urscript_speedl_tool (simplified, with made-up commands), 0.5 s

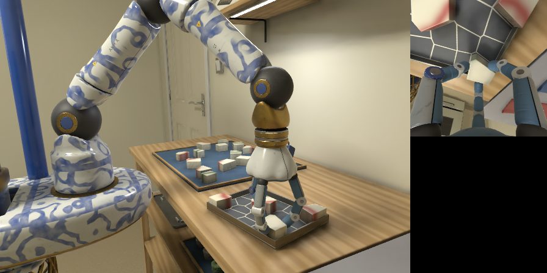R 115 271 510, 0 100 -1, 41 -1 -91, 38, tips 0 -26 146, 23 13 146, -24 14 146. Base. Camera 310, -1 19 98, 100 4 0

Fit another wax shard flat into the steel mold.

speedl(in_tool([-0.001, 0.001, 0.006, 0.00, 0.00, 0.00]), a=5)
rq_move(174)
set_thumb([0.000, -0.016, 0.005])
set_index([0.025, 0.010, 0.007])
set_middle([-0.024, 0.011, 0.007])
set_base([0.000, 0.000, 0.000])
